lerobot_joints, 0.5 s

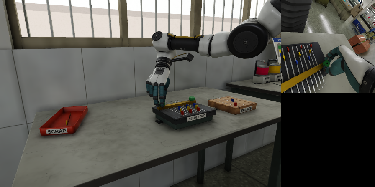R joints 37 21 59 54 -104 -98, 494 -311 73, 1 0 -100, -7 100 0, 21, tips 15 29 125, 24 64 126, 6 64 126, -10 40 66, -21 39 60. Torso joints 435. Base. Camera 238 292 267, 49 -84 -23, -87 -49 -4
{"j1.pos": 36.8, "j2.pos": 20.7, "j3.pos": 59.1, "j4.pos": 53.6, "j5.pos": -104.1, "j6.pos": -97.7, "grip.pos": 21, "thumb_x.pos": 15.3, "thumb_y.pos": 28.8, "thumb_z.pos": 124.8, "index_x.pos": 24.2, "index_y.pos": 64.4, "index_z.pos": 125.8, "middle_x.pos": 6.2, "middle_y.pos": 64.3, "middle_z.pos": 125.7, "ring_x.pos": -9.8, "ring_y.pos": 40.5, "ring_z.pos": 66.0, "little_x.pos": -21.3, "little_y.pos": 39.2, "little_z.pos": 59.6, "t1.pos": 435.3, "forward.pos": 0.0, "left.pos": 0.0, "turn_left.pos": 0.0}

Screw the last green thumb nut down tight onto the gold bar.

{"j1.pos": 22.6, "j2.pos": 24.7, "j3.pos": 79.9, "j4.pos": 56.7, "j5.pos": -86.9, "j6.pos": -63.8, "grip.pos": 3, "thumb_x.pos": 18.1, "thumb_y.pos": 54.7, "thumb_z.pos": 114.1, "index_x.pos": 21.9, "index_y.pos": 50.6, "index_z.pos": 120.7, "middle_x.pos": 5.4, "middle_y.pos": 50.9, "middle_z.pos": 119.4, "ring_x.pos": -9.8, "ring_y.pos": 40.5, "ring_z.pos": 61.3, "little_x.pos": -20.3, "little_y.pos": 39.2, "little_z.pos": 56.1, "t1.pos": 435.3, "forward.pos": -0.1, "left.pos": 0.1, "turn_left.pos": 0.0}
